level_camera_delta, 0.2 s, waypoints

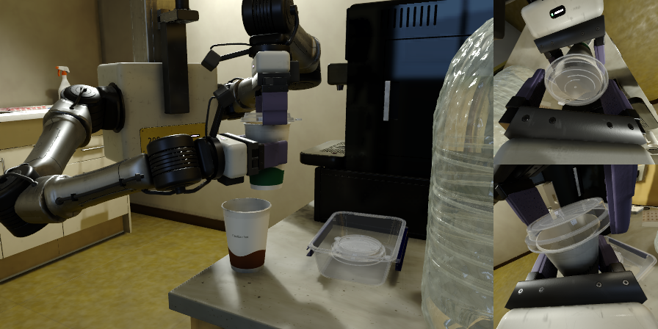R 34 122 728, 85 -3 53, 53 6 -84, 62. L 39 69 725, 1 99 -11, -8 11 99, 92. Base. Camera 1086, 0 20 98, 100 2 0

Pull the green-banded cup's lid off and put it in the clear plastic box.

R500500499500500500498 L500467499512500501490 B500500500
